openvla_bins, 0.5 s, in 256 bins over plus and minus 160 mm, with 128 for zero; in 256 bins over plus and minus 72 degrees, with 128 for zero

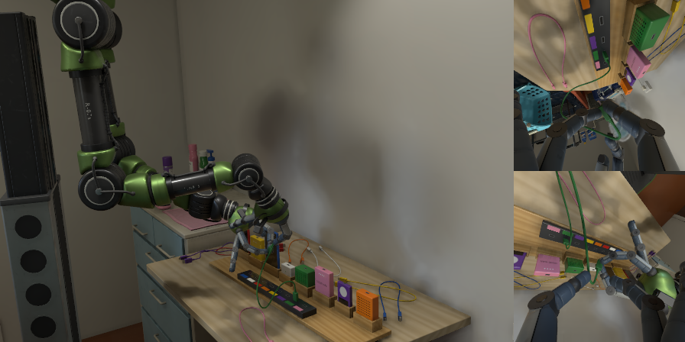R 33 180 1483, -4 70 71, -92 -30 25, 66, tips 0 -21 145, 12 104 128, -12 21 147. L 24 225 1546, 55 75 -37, 83 -50 25, 49, tips 0 13 144, 12 -103 128, -12 -3 142. Base. Camera 748, -5 -97 -23

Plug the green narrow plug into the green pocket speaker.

128 128 128 128 128 128 134 128 128 128 128 128 128 128 128 128 129 127 127 127 128 128 70 128 128 128 128 128 128 128 128 128 128 128 128
